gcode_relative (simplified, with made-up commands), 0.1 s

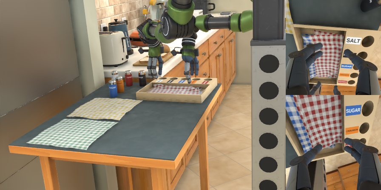R 235 -228 88, -2 -21 -98, -8 -97 21, 57, tips 0 -38 146, 12 36 147, -12 36 146. L 412 -255 90, 1 2 -100, -8 -100 -2, 55, tips 0 37 145, 12 -36 147, -12 -36 146. Base. Camera -188 1393 525, 37 -88 -29, -93 -36 -9

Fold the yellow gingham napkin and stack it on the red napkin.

T1 G91 G1 X2.2 Y4.5 Z8.5 A0.9 B-0.5 C0.1 S58.2
T2 G91 G1 X4.8 Y10.0 Z8.6 A-0.1 B0.0 C0.5 S57.4
